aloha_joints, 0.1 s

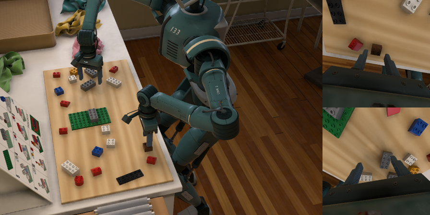R joints 106 26 -116 101 -79 70 13, 443 -93 883, 0 -1 -100, 84 -55 0, 78. L joints 86 84 -97 138 -98 83 -125, 290 302 869, 0 0 -100, -1 -100 0, 46. Torso joints 347. Base. Camera 584 1429 2035, -22 -72 -66, -96 27 3
[1.499, 1.461, -1.689, 2.412, -1.715, 1.447, -2.189, 0.41, 1.852, 0.459, -2.021, 1.769, -1.376, 1.219, 0.229, 0.71, 0.347, 0.000, 0.000, 0.000]

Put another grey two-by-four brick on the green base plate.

[1.502, 1.462, -1.687, 2.413, -1.711, 1.451, -2.189, 0.41, 1.903, 0.636, -2.100, 1.871, -1.400, 1.194, 0.369, 0.71, 0.345, 0.000, 0.000, 0.000]
